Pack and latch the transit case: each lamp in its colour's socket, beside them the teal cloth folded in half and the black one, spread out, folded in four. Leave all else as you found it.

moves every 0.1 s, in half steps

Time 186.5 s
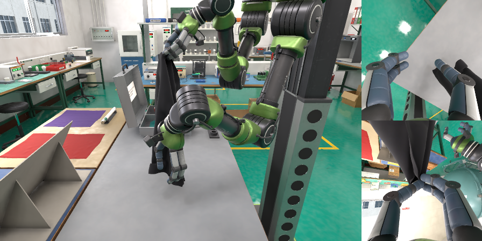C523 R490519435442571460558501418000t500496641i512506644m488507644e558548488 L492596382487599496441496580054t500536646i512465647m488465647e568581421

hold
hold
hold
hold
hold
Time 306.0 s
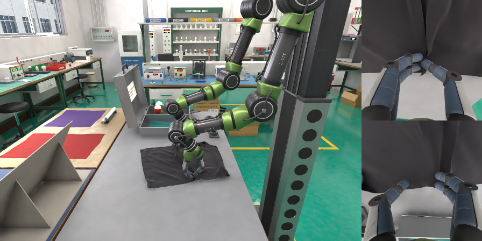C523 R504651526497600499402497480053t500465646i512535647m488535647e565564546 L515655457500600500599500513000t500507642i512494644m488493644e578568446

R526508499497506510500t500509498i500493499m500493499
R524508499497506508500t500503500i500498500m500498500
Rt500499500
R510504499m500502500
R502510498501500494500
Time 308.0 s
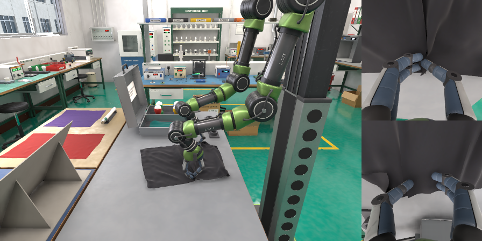C523 R520655527498600499402498482039t500475644i512527646m488535646e580568550 L515655456500600500599500513000t500507642i512494644m488493644e577568446

R517458504490504533500t500494501i500504501m500495500
R488448499490504535500t500485502i500511501m500505500
R463454496493504525500t500491502i500506501m500502501
R439470491496502513500t500489501i500510500m500507500
R426484489499500504500t500496500i500504500m500503500 Li500516492
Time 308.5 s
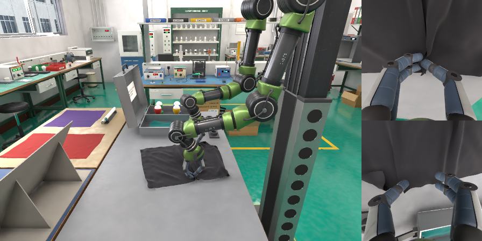C523 R515647527481598494403480484057t500463646i512536647m488536647e590569553 L515655457500600500599500513000t500507642i512494644m488493644e577568446

R422494487t500492500i500508500m500507500
R426496489502500498500t500495500
R449496494502500498500
R471496497
hold
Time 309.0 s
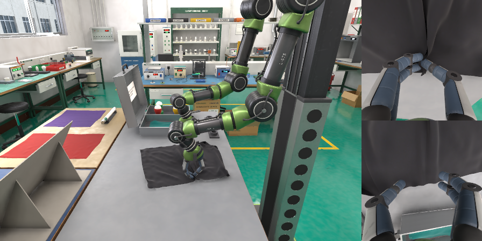C523 R503646525482598495403481484068t500457646i512542647m488542647e577567550 L515655457500600500599500513000t500507642i512494644m488493644e578568446

hold
hold
R506522499503498490500i500499500
R510540499506498479500
R510538499506498479500
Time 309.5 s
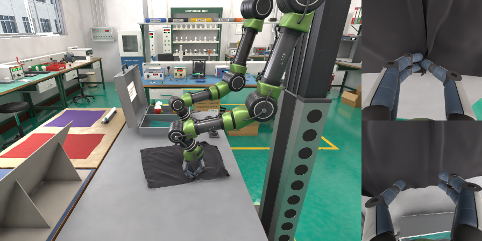C523 R504650525488599496402488483068t500457646i512542647m488542647e573567549 L515655457500600500599500513000t500507642i512494644m488493644e577568446

R506526499504498485500
R504522500504498485500
R502526500504498483500
R502520500504500485500
R500512500
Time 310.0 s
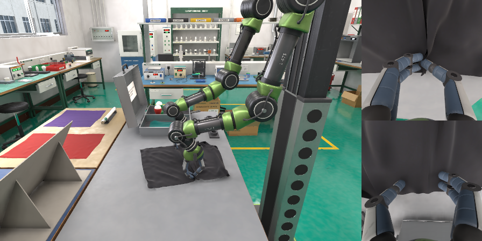C523 R504655525499600499402499482068t500456646i512542647m488542647e563563545 L515655457500600500599500513000t500507642i512494644m488493644e578568446

hold
Rt500501500i500501500
hold
hold
Rt500503500i500498500m500497500
Rt500511499i500491500m500491500
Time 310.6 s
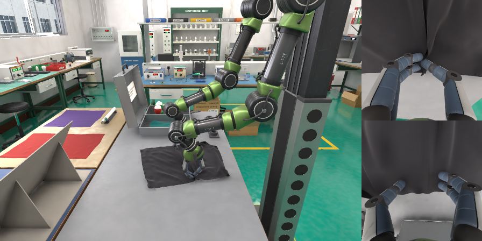C523 R504655525499600500402499482067t500457645i512541646m488541646e562563545 L515655457500600500599500513000t500507642i512494644m488493644e577568446

R502504502500498498500t500522496i500483498m500483498
R504504501t500532491i500474495m500474495
Rt500527492i500475495m500474495
Rt500515496m500480497
Rt500502502i500493500m500492500
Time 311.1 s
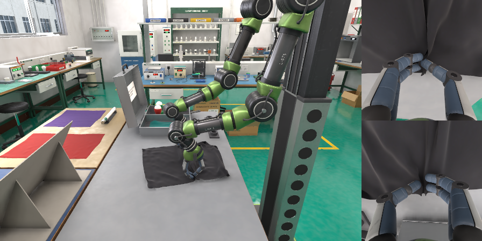C523 R504656525500600499402500481007t500490638i512514642m488514642e562563545 L515655457500600500599500513000t500507642i512494644m488493644e578568446

Rt500496504i500499502m500499502
R502498500500498500500t500492505i500504503m500504503
Rt500489504i500509503m500509503
Rt500486504i500513503m500513503
Rt500490503i500510503m500510503
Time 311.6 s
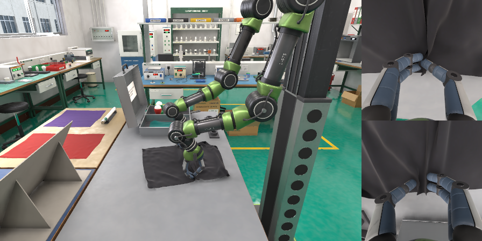C523 R504655525500600500402500480024t500479644i512520645m488520645e562563545 L515655457500600500599500513000t500507642i512494644m488493644e578568446

Rt500492502i500508502m500509502
Rt500496502i500504502m500504502
R500504500500498500500t500503500i500498500m500499500
Rt500510498i500493499m500493499
Rt500519493i500486496m500486496
R502504500t500527488i500479493m500480493
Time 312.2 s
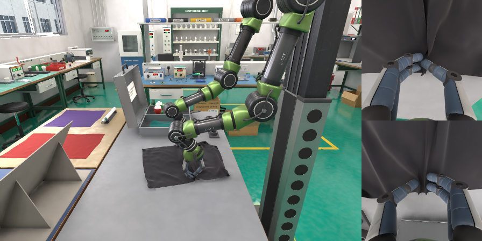C523 R504655525500600500402500479008t500489641i512515644m488513644e561563545 L515655457500600500599500513000t500507642i512494644m488493644e577568446

R504502501500498500500t500522489i500480492m500482493
Rt500513494i500486495m500487495
Rt500510497i500490497m500489497
Rt500511496i500489497m500488496
Rt500514494i500487495m500486495
Rt500515492i500485493m500484493
R504500500500498500500t500516491
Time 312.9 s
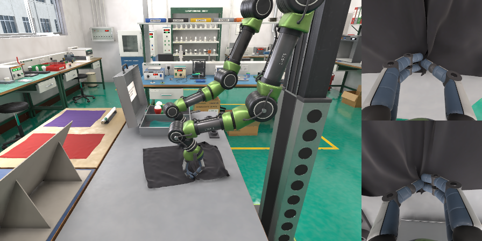C523 R504655525500600500402500479000t500496640i512507644m488508644e562563545 L515655457500600500599500513000t500507642i512494644m488493644e578568446

Ri500485493m500483493
hold
hold
Ri500485493
R504488501497500510500t500517491 L502488500501498510500
R504464501493500525500 L504462500501494526500
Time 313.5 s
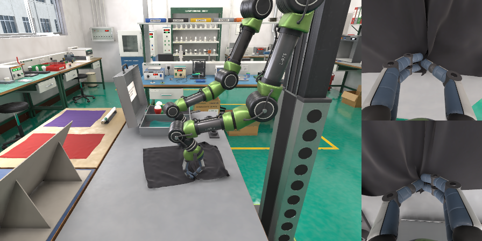C523 R504654525498600499403498478000t500496640i512506644m488507644e563563545 L515655456498600500599502514000t500507642i512494644m488493644e578568446

R506436501489500540500i500485493m500483492 L506434501503490540500
R508416501487500544500t500517490i500484492 L508414503503488542500
R510406501487500542500 L508406503505486538500
R508404501488500538500 L506404501504486534500
R506404501488500536500 L504406502506486530500
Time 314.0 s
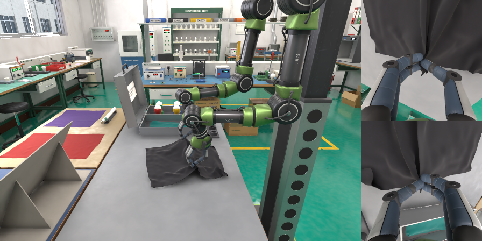C523 R505638525471595491407469479000t500496641i512506644m488507644e585569552 L515637457472596501594527523000t500506642i512494644m488493644e598569444

R508406503490500531500 L507406505505486528500
R515406504491498529500 L515406508507486525500
R523406509491498529500 L528406513509486523500
R534406514493498529500 L542406517512484519500
R543406521493496527500 L557404521514482514500
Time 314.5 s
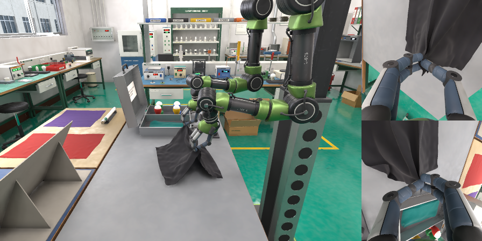C523 R508619526452586485416450481000t500496641i512506644m488506644e601569557 L519619459457590503585540534000t500506642i512494644m488493644e612568443

R550408526495496525500 L572406527517482510500
R556412529497496523500 L583410532519482506500
R562416533500496520500 L589416535520482502500
R566420532500494518500 L593420537522482497500
R569422534502494516500 L593422539524484495500
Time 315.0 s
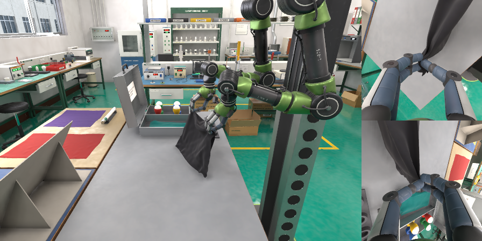C523 R520601533441578482425438479000t500496641i512506644m488506644e618566562 L536601466454588508579536550000t500506642i512494644m488493644e630563440

R569424534504494516500 L593422539525484491500
R560432529506494513500 L583430534523486489500
R541454519 L557452523
hold
hold
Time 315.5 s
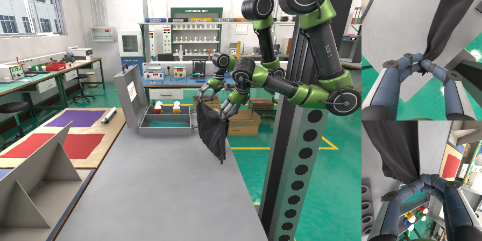C523 R529591537436574482430433475000t500496641i512506644m488506644e632561566 L549590471457589515576527559000t500506642i512494644m488493644e640557435

hold
hold
hold
hold
hold
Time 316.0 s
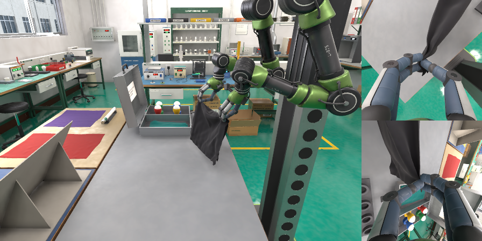C523 R529591537436574482430433475000t500496641i512506644m488506644e632561566 L549590471457589516576526559000t500506642i512494644m488493644e641557436

hold
hold
hold
hold
hold
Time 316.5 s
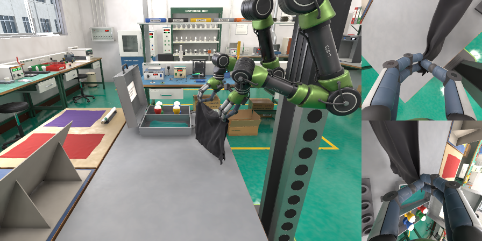C523 R529591537436574482430433475000t500496641i512506644m488506644e632561566 L549590471457589516576526559000t500506642i512494644m488493644e641557436

hold
hold
R490510497500500498500 L490512497498500500500
R479522494500500496500 L479524493496502500500
R471532491 L471534491494502501500
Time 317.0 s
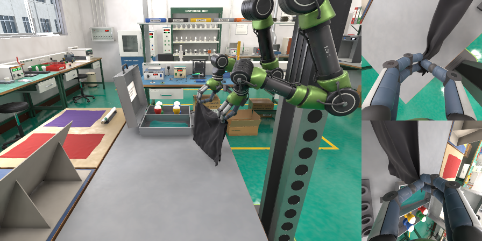C523 R527593537437575482429434475000t500496641i512506644m488506644e630562565 L547592471457589515577527558000t500506642i512494644m488493644e640558436

R467536490501500494500 L467538490494502501500
R466538488501500494500 L467538490492502501500
R466538488501500494500 L467538490492504501500
R466536488501500494500 L469536490490506501500
R462536488501500494500 L465538490490506501500
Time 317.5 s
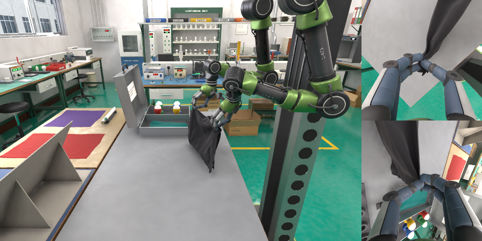C523 R520600534440578482426437474000t500496641i512506644m488506644e622565563 L540600469457590511578530555000t500506642i512494644m488493644e634561438

R445550482503500490500 L446552484488508499500
R423566477503502488500 L425568477486508500500
R406578471504502483500 L406580471484508498500
R395582468504502481500 L397584468483508496500
R393582467505500477500 L395584468485510492500
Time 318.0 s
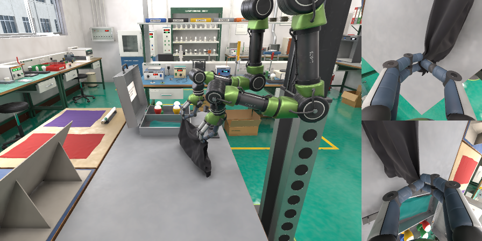C523 R504615529448584485420446474000t500496641i512506644m488506644e604569558 L524615464459591504581534547000t500506642i512494644m488493644e620566441

R393582467507500475500 L395582466487510490500
R395578466509500471500 L397580466488510487500
R399574468508500469500 L401576468488508487500
R410564471510500463500 L412566472492508487500
R420556475511500458500 L422556475494508485500
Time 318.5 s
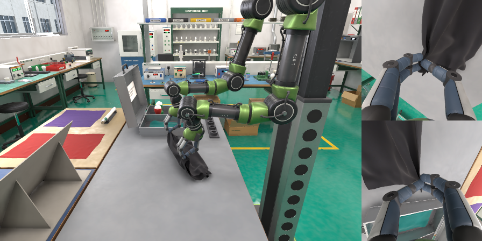C523 R483631523468594490410466471000t500496641i512506644m488506644e572566548 L504631457468595500587530539000t500506642i512494644m488493644e595569445

R427548477513500458500 L429550476494508485500
R427550477t500517490i500484492 L427554477495508478500
R425554477504502487500 L422558475497508472500
R433552480499502506500 L425554477498508466500
R444546485493500521500m500483492 L435546480500508466500
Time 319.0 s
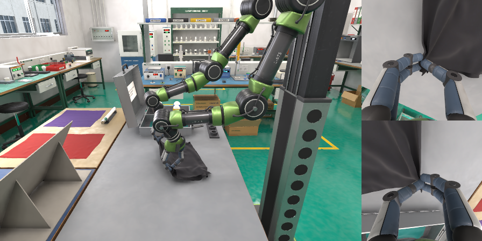C523 R468642518480598494407479471000t500496641i512506644m488506644e540550539 L488642452485599499593514533000t500506641i512494644m488493644e568565445

R456542487490500529500 L445538482500508466500
R460540489488500538500 L454536484
R460542489487500544500t500518490m500483491 L456536483499504494500
R467536490489500540500 L466530486499502506500
R479522494 L481518490
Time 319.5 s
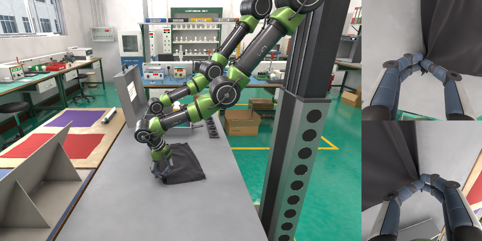C523 R458650515456589487415454473000t500496641i512506644m488506645e541551539 L479650449495600500595505530000t500506641i512494644m488493644e542553444

hold
L500502500
R504500502498500502500
hold
hold
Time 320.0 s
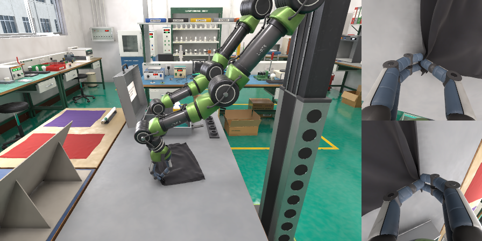C523 R458651515453587486417451474000t500496641i512506644m488506645e542552540 L478651449493600499595506530000t500506641i512494644m488493644e541552444

R502496500
hold
hold
L504496500
R502496500
hold
L504498501
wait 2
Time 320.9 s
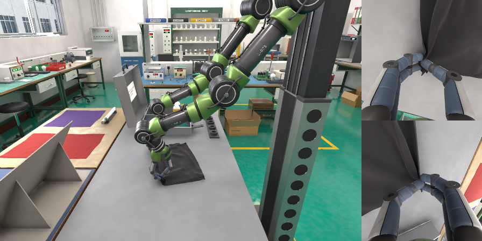C523 R458651515453587485417451474000t500496641i512506644m488506645e543552540 L478651449493600499595506530000t500506641i512494644m488493644e541552444

hold
R500502500500500504500 L500502500500500502500
R498506500 L498506498
R498506500499500504500t500510495i500491496m500491495 Lt500489494i500508496m500509496
Rt500494502i500505501m500505500 Lt500504501i500495501m500495501
Rt500482504i500515502m500515502 Lt500515504i500485503m500486503
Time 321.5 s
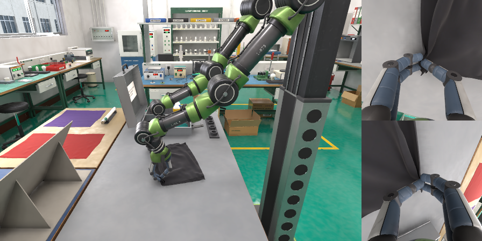C523 R457652515452586485418449474000t500496641i512507644m488507645e542551540 L478652448493600499595507530000t500507642i512493644m488493644e540551444

Rt500479504i500517502m500516502 Lt500518504i500484502m500484502
Li500486502m500487502
Rt500493501i500506501m500506501 Lt500506501i500494501m500494501
hold
R502496500t500501500 L500496500
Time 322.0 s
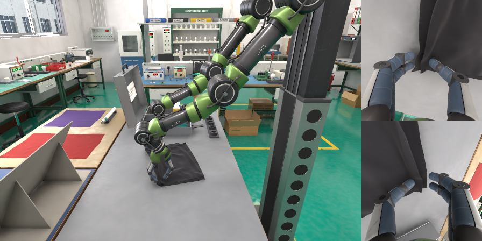C523 R457652515451586485418449474029t500476645i512523647m488522647e542552540 L478652448493600499595507530029t500524645i512477647m488477647e540551444

R496484499502500498500 L494482499i500501500
R490468497501500496500 L485466496t500504500i500496500m500496500
R492448497 L486444498499498506500t500511500i500490500m500490500
R502434500 L492430503500496514500i500490500
R510424503 L499418508498494520500
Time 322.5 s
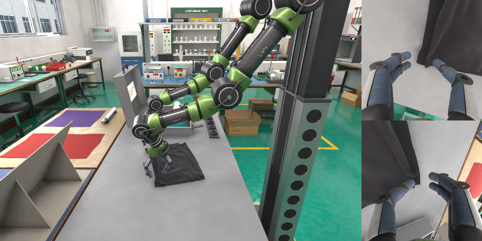C523 R455644514453587486417451474028t500477645i512523647m488522647e543552540 L475644448489599499594511531047t500533646i512469647m488469647e544554444

R523424507500504496500i500499500m500499500 L504418514500488520500
R546442515500520484500 L501434524501470508500t500502500i500498500m500498500
R572466526498536470500m500498499 L498458534505450493500t500501500
R593492533499548460500t500504499i500496499m500496499 L491480545508436481500
R605508537499554456500t500499500i500499500m500499500 L488494552509428477500
